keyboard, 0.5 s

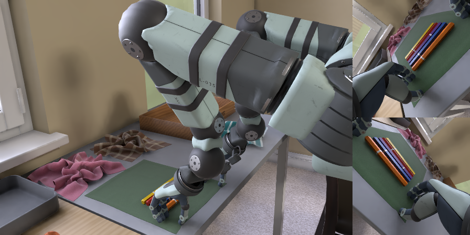R 80 470 809, -2 100 2, -83 -2 56, 34, tips 12 16 104, 18 61 105, 3 63 105, -11 61 102. L -28 470 650, -1 100 0, 82 1 -57, 32, tips 13 -17 104, 17 -61 105, 4 -62 105, -10 -61 102. Base. Camera 1223, -1 33 94, 100 4 0

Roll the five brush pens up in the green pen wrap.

R> a4 f1 w3 x34 thumb 1 18 -5 index 0 -13 -3 middle 0 -9 -2 ring 0 -5 0 L> a3 f2 w3 x32 thumb 1 -15 -3 index 0 11 -2 middle 0 8 -2 ring 0 5 0
